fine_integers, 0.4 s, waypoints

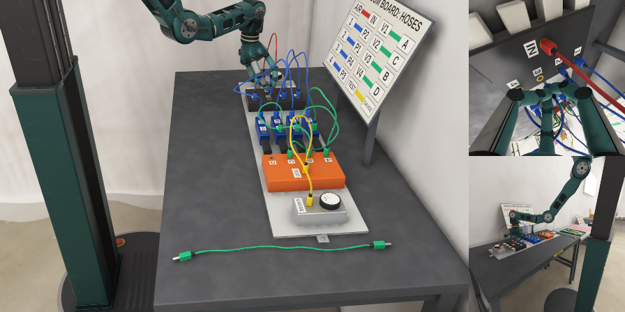R 497 187 86, 38 -45 -81, 57 -57 59, 2, tips 0 1 145, 12 7 151, -11 6 151. Base. Camera 286 -1088 647, 7 84 -54, 100 -8 0
49705,18735,8593,23439,9521,2530,162,0,87,14505,1203,695,15098,-1088,628,15102,0,0,0

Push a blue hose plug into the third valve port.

49452,18797,8321,23258,9071,1944,2806,0,1485,13506,-2197,-1205,12298,2311,-1272,12203,4,-1,3
